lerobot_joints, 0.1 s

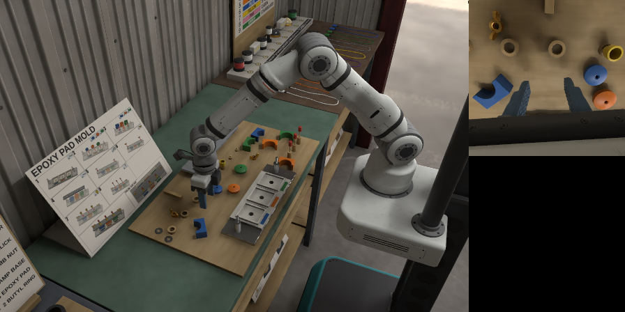R joints -30 40 95 0 46 26, 555 287 57, -1 0 -100, 7 -100 0, 50. Torso joints 512. Base. Camera 96 1122 986, 31 -71 -63, -92 -40 0
{"j1.pos": -30.1, "j2.pos": 39.9, "j3.pos": 94.9, "j4.pos": 0.0, "j5.pos": 45.8, "j6.pos": 26.2, "grip.pos": 45, "t1.pos": 511.8, "forward.pos": 0.0, "left.pos": 0.0, "turn_left.pos": 0.0}

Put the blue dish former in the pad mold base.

{"j1.pos": -29.0, "j2.pos": 38.8, "j3.pos": 96.0, "j4.pos": 0.0, "j5.pos": 45.9, "j6.pos": 25.1, "grip.pos": 45, "t1.pos": 511.9, "forward.pos": 0.0, "left.pos": 0.0, "turn_left.pos": 0.0}
